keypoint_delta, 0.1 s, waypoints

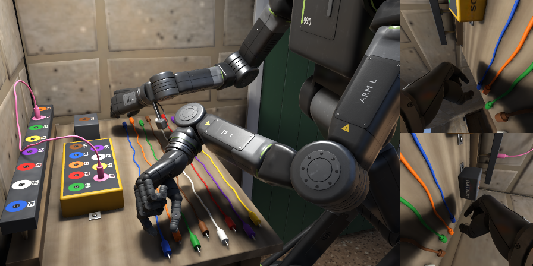R -239 413 1056, -25 60 76, -95 0 -31, 11, tips 15 28 124, 15 66 125, 6 43 74, -10 40 66, -21 39 59. L -60 414 508, 25 60 -76, 95 0 31, 11, tips 15 -28 124, 15 -66 126, 6 -43 74, -10 -40 66, -21 -39 60. Base. Camera 460, 1 41 91, 100 -2 0

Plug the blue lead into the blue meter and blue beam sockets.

R501515500504501501495501498t500500500i500500500m500500500r500500500l500500499 L500511500497498498505498501t501500499i500500500m500500500r500500499l500500500 B499500500
